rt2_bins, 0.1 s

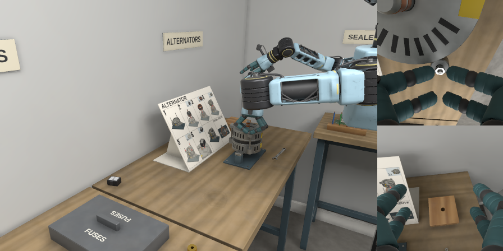R 586 -302 330, 78 -9 -61, -11 -99 0, 87, tips 19 -52 131, 19 52 131, -19 52 131, -19 -52 131. L 440 41 140, -2 17 -98, -99 -12 0, 12, tips 19 14 109, 19 -14 109, -19 -11 108, -19 11 108. Base. Camera 82 1064 565, 50 -79 -34, -84 -54 0

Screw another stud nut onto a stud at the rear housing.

0 128 128 128 128 128 128 57 128 128 128 128 128 128 128 128 128 128 128 128 125 126 128 128 127 174 225 128 128 128 128 128 128 128 128 128 128 128 128 128 128 128
